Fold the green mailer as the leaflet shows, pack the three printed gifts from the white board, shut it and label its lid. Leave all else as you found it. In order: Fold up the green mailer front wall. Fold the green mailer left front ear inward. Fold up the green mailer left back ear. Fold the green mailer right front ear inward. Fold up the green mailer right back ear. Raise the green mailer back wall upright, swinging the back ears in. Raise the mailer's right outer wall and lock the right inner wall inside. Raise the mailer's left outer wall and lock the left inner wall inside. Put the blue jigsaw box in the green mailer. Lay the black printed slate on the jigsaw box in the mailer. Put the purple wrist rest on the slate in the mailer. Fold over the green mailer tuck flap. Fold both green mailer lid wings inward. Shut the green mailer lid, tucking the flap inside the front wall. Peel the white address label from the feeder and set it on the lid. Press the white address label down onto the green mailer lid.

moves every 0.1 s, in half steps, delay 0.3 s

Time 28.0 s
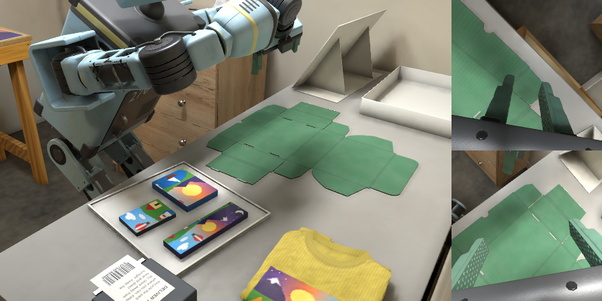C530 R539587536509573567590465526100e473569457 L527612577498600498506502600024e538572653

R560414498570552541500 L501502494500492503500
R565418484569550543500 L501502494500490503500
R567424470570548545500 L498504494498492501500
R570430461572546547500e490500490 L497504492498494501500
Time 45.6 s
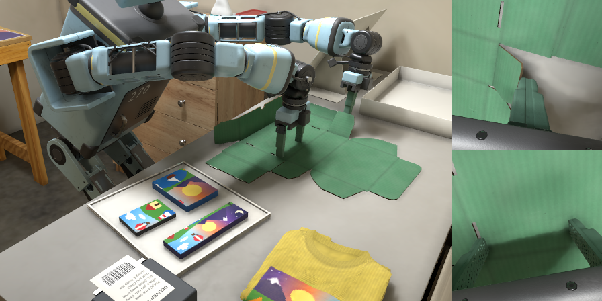C530 R549648512500600499559501581100e485571477 L598634549487598484562520576000e547586608

L464490447e496486488
L462502448498500501500
L464514452495500504500
L467524455490500507500
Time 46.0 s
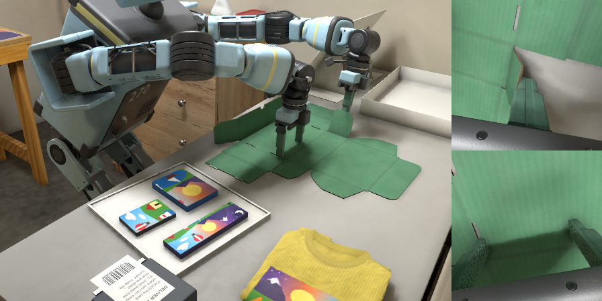C530 R549648512500600499559501581100e485571477 L594632543487598484562521576000e547585607

L470536460490500510500
L475542466490500510500
L484544475490500507500
L491540484492500506500
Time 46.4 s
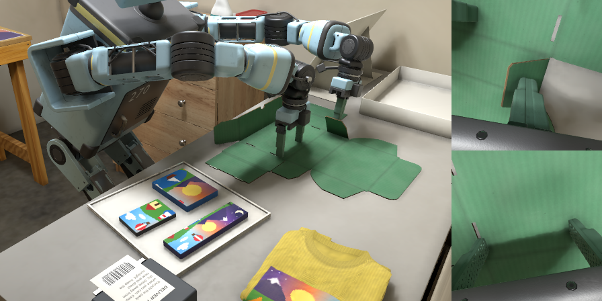C530 R549648512500600499559501581100e485571477 L585635533484597479561526574000e547585605

L497524492
L500510497
hold
hold
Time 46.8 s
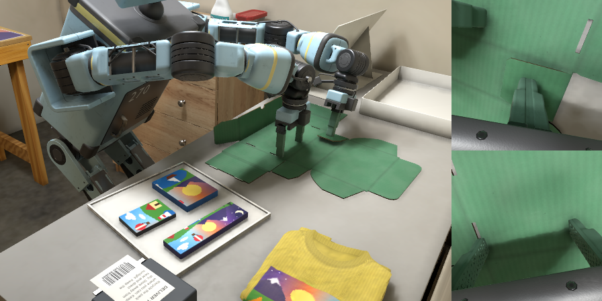C530 R549648512500600499559501581100e485571477 L581643529479594474560534573000e547592605

L507468500
L514430502504500499500e494456489
L513410508506500495500e496440491
R498526501 L506416511510500493540
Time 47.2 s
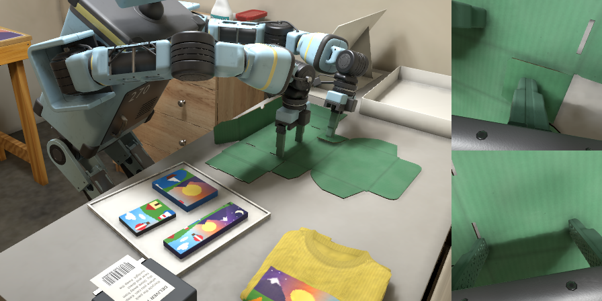C530 R549648512500600499559501581100e485571477 L581643528479594473560534573000e547592605

R500490497503504500500 L494448512513500491540
R496448495503510500460 L483484507514500489540
R478416494503510498460e472444476 L476500508514500489540
R446416495502504499460e458430464 L473498507513500488540
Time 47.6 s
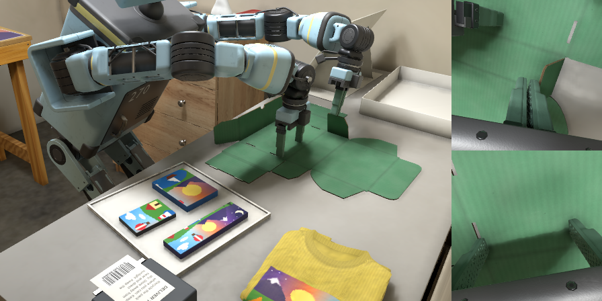C530 R549648512500600499559501581100e485571477 L583624531483596479561527574010e546582603

R429428498502500499460e452434458 L473500507513500488540
R424440504500500500460e448438464 L473502507514500489539
R416458517500500500460 L476502508514500489500
R411474531500500500460e463470470 L476506508513500491500
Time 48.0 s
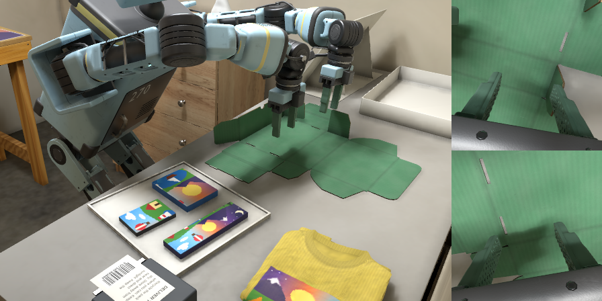C530 R542632511500600500564500577060e479561472 L577624532492599489563513577068e546577606

R408488540501500502460e474490472 L478538504508500494500
R410498544501500502460e485506473 L482572499
R413506544e491508482 L486588498
R416516542e499516486 L488586497
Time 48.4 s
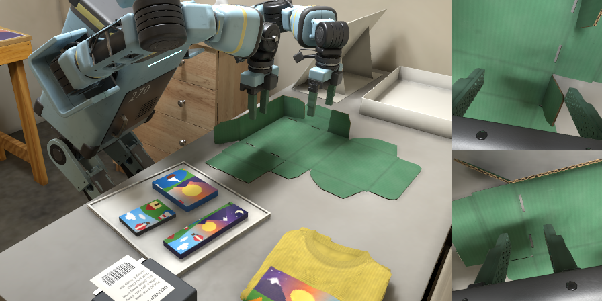C530 R523623516501600500564499577034e469550465 L572625534500600499563501577100e546575607

R440546530e512528493 L490574497
R471578514 L496558498
R490596507 L500534500
R501594502
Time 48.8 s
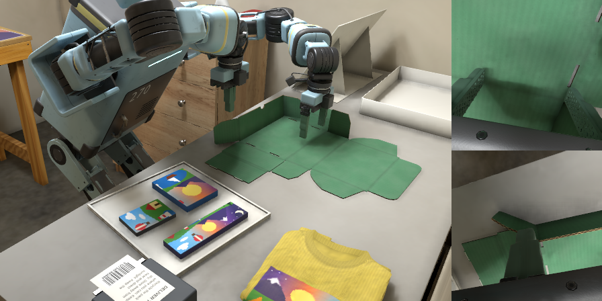C530 R505626525501600500564499577000e467552460 L569644533500600500563500578100e547582607

R504560499
R503520498
hold
L500532500
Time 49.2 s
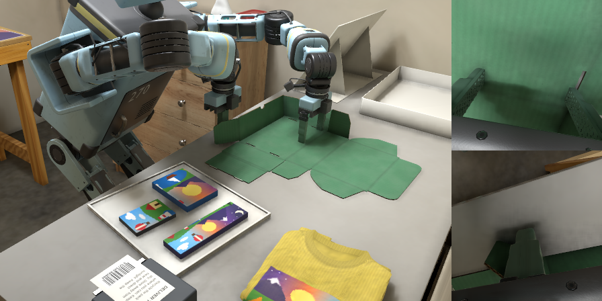C530 R502645526500600500564500577000e472561460 L569646533501600499563500578100e547584607

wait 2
R506502498
R508502497
R508502497
hold
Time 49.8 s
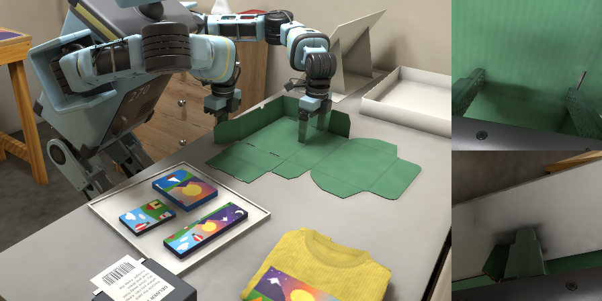C530 R502646526501600500564500577000e473562460 L569646533501600499563500578100e547584607

hold
R493502468e479494475
R488502437e461494454
R509500424e459500451
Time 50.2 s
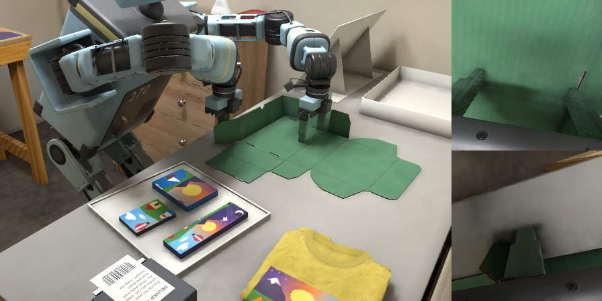C530 R502646526500600500564500577000e473563460 L569646533501600499563500578100e547584607

R538500427500500500500
R562502442501500492500
R574502463506500481500
R582500489522500476500
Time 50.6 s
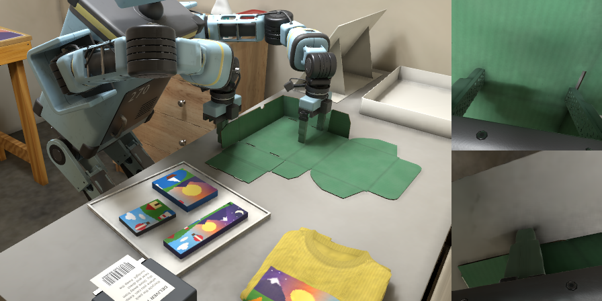C530 R503646514501600500564499577000e467562453 L569646533501600499563500578100e547584607

R584500513536500481500
R573502531528498501500e524536509
R556502546515496524500
R535502561501496532500
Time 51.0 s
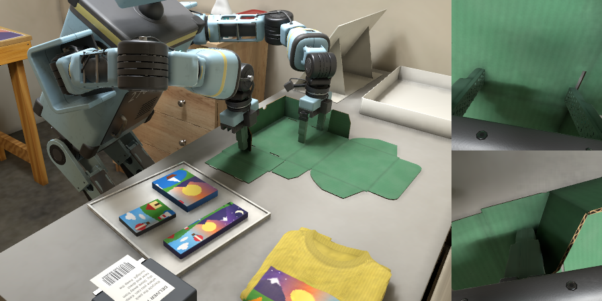C530 R518646508514598512562482576000e463567446 L569646533501600499563500578100e547584607

R517502564490498527500
R503502558483498517500
R493502548484500509500
R493504528491500504500
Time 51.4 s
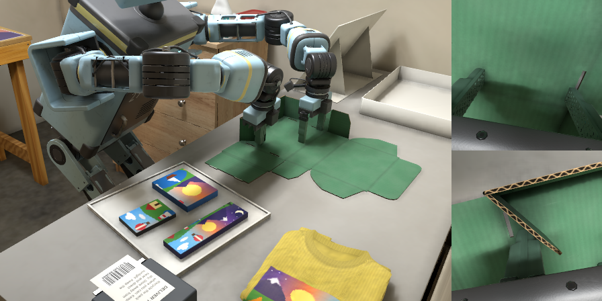C530 R528646519498598520563486576000e473574454 L569646533501600499563500578100e547584607

R500502507496500501500
hold
hold
hold
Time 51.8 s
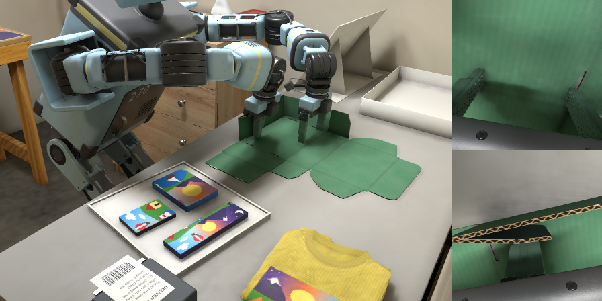C530 R527646528491599510564498577000e481572467 L569646533501600499563500578100e547584607

hold
R502504499
hold
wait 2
R515504469512500496500e482506466
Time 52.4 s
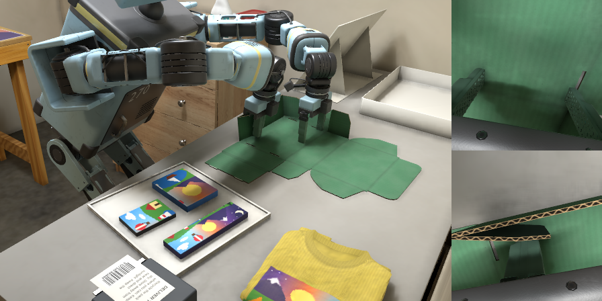C530 R527646528492599510564498577000e481572467 L569646533501600499563500578100e547584607

R524502438522502489500
R521498425517502480500
R518494427509502476500
R526484424496502478500
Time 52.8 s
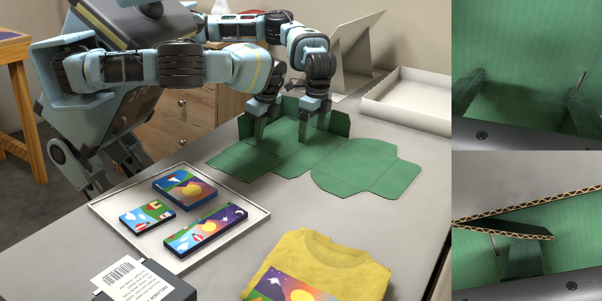C530 R529646523494599516564492576000e479573464 L569646533501600499563500578100e547584607

R531480417485502486500e476478481
R523484413482502499500e484476492
R512492409485500506500
R506496406487500509500
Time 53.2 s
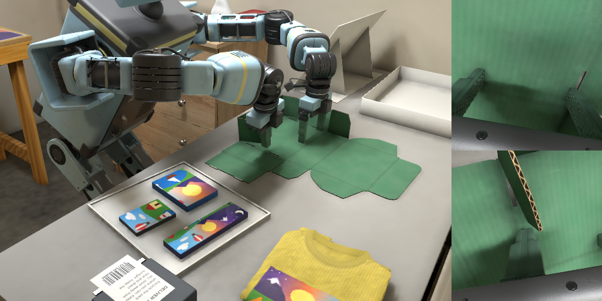C530 R533643507510598519562479575000e469574450 L569646533501600499563500578100e547584607

R503498406487500512500
R504496408487500512500e494496495
R504496415488500511500e495496496
R504498448492500506500e496496498
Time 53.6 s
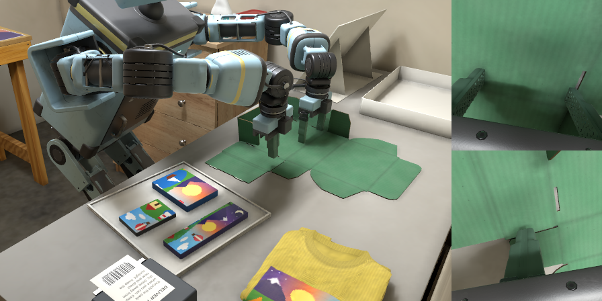C530 R535641487506600507563490577000e465571447 L569646533501600499563500578100e547584607

R504502482
hold
hold
hold
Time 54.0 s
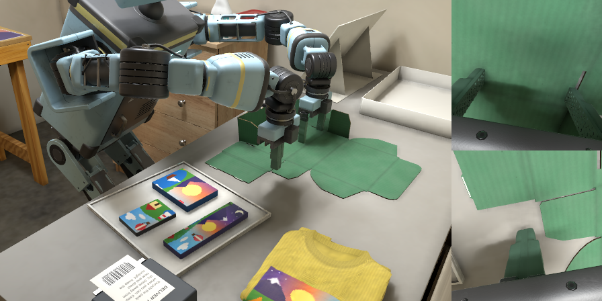C530 R535640473500600500563500577000e464571446 L569646533501600499563500578100e547584607

hold
R505528504
R507550510
R508550507
R507534502
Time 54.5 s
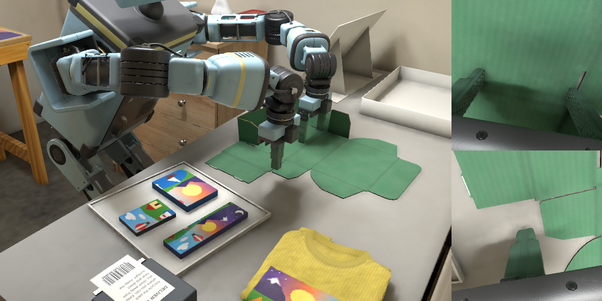C530 R535640473500600500563500577000e464570446 L569646533501600499563500578100e547584607

R508520504
R513508511
R515508514
R513506510502500499500
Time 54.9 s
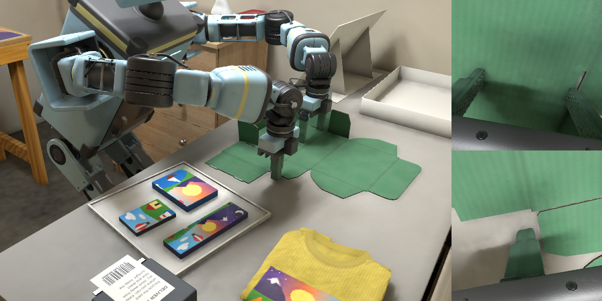C530 R536648474500600500563500577000e466575447 L569646533501600499563500578100e547584607

R510496507510500493500
R509484506519500486500e471494474
R512470509534500472500
R514462512543500464500
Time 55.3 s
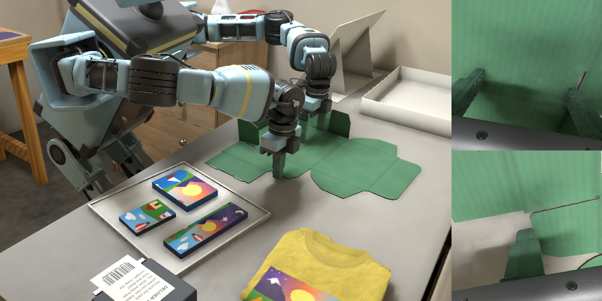C530 R537648476500600500563500577000e468575448 L569646533501600499563500578100e547584607

R519458519531500475500
R522460523513500491500
R520474520
hold
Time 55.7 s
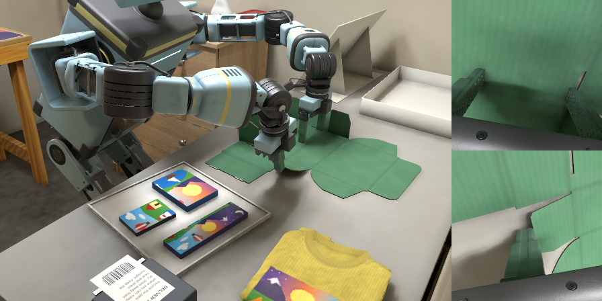C530 R538642477520595524561469573000e457577439 L569646533501600499563500578100e547584607

hold
R504506502
R506504505
R521496522
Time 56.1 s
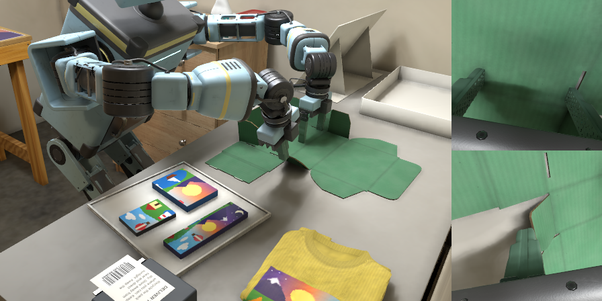C530 R540637480522594526560466572000e457576439 L569646533501600499563500578100e547584607

R535490541
R544498550e543492538
R544502550502500499500
R542512546505500496500
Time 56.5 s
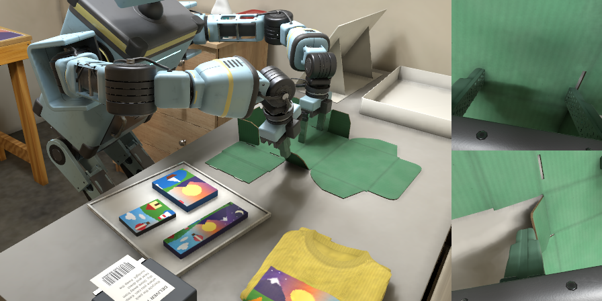C530 R543635483522594526560466573000e458576440 L569646533501600499563500578100e547584607

R539524543508500494500
R537534537508500494500
R533542531505500496500
R524544522497500502500
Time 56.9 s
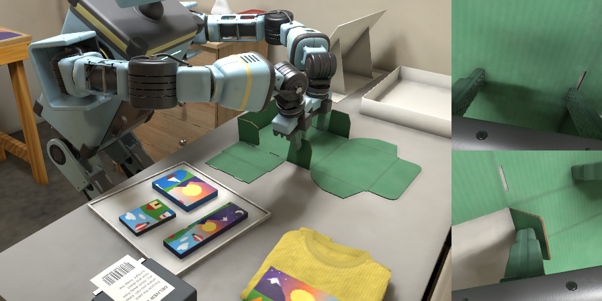C530 R551636494523593528559463572000e467576448 L569646533501600499563500578100e547584607

R515538514490500507500
R509524506492500506500e517496523
hold
hold
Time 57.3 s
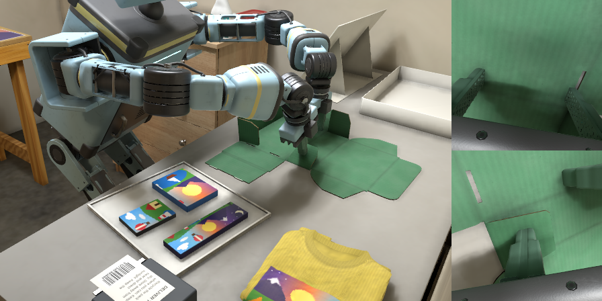C530 R557643500525592530559462571000e473582453 L569646533501600499563500578100e547584607

hold
R501468492500500503500
R501430487496500505500 L500524500501502502485
R494410492492500506500 L500490500e499488498
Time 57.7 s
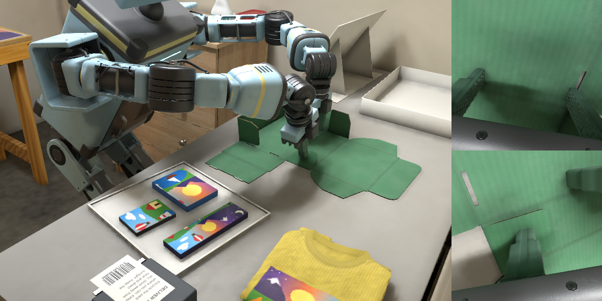C530 R557646501522594526559466573000e475581456 L569646533501600499563500578100e547585607

R485418506488500511540 L501450502501502502460e497470500
R469452538482500516540 L505408504500500500465
R451496571477500519540 L509400508500500500461
R446520582475500521538e523470558 L534418512
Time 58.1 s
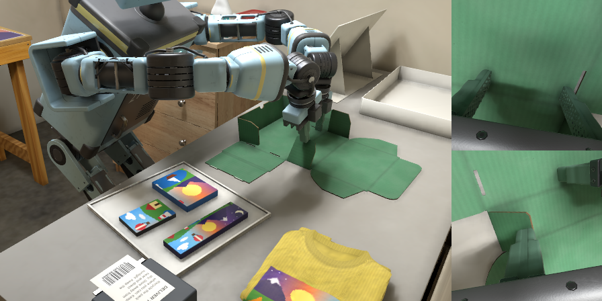C530 R556631499519596522561471574000e475575457 L569644533500600500563500577078e547584607

R449526580479500518540e526476563 L561442512
R463540567485500513534 L577472503
R475556553492500506500 L582492494
R486562538497500502500 L575508487
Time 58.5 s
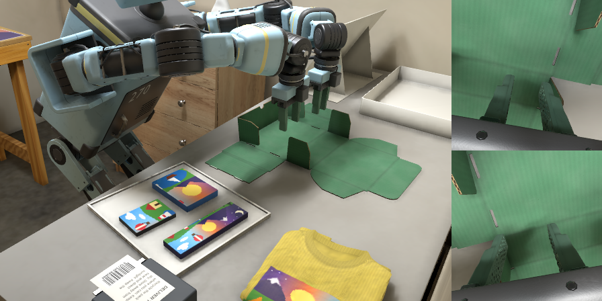C530 R546630514505600506564493577058e478566467 L574624535500600500563500577032e546575607

R495562521 L558520487
R499560508e512530506 L537534490
R500558503e507524502 L518546494503500500500
R500544500 L506550495505500504500
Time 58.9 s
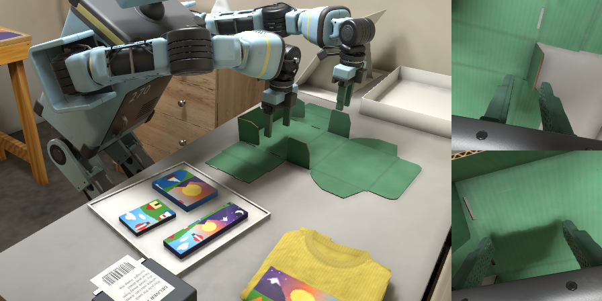C530 R541641524500600499564500577085e483568475 L590623534499600500564501577032e544576596

R500534500 L504552495504500505500
L505542496504500505500
L506522498
R500534500
